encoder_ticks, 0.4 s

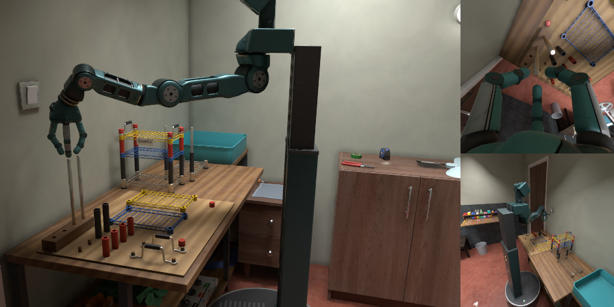R joints -36 77 33 -25 -78 -142, 636 346 295, 0 0 -100, -100 7 0, 32, tips 0 -24 153, 21 12 153, -21 12 153. Torso joints 661. Base. Camera 17 1510 603, 9 -97 -24, -100 -9 2
1640,2921,2420,1763,1163,434,32,0,-24,153,21,12,153,-21,12,153,661,0,0,2048

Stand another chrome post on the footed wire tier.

1642,2894,2383,1762,1220,461,12,0,-13,152,12,7,152,-11,7,152,661,0,0,2048
